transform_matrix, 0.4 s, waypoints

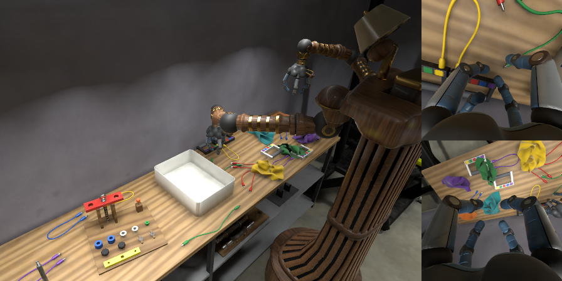R 561 -130 483, 5 -6 -100, 79 61 1, 60, tips 0 -40 179, 40 0 179, 0 39 179, -39 0 179. L 774 312 67, -6 2 -100, -95 29 6, 69, tips 0 55 179, 20 0 179, 0 -34 132, -20 0 179. Base. Camera -480 1331 1170, 66 -52 -54, -59 -81 5
right matrix: -0.610 0.791 0.052 0.561 0.788 0.612 -0.057 -0.130 -0.077 0.007 -0.997 0.483; gripper: 0.060; thumb: 0.000 -0.040 0.179; index: 0.040 0.000 0.179; middle: 0.000 0.039 0.179; ring: -0.039 0.000 0.179
left matrix: -0.293 -0.954 -0.059 0.774 -0.956 0.292 0.015 0.312 0.003 0.061 -0.998 0.067; gripper: 0.069; thumb: 0.000 0.055 0.179; index: 0.020 0.000 0.179; middle: 0.000 -0.034 0.132; ring: -0.020 0.000 0.179
base: 0.000 0.000 0.000

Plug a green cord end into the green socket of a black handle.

right matrix: -0.610 0.791 0.053 0.561 0.789 0.612 -0.057 -0.130 -0.077 0.007 -0.997 0.484; thumb: 0.000 -0.040 0.178; middle: 0.000 0.039 0.178; ring: -0.040 0.000 0.179
left matrix: -0.455 -0.887 -0.079 0.758 -0.890 0.453 0.044 0.364 -0.003 0.090 -0.996 0.063; gripper: 0.070; thumb: 0.000 0.054 0.178
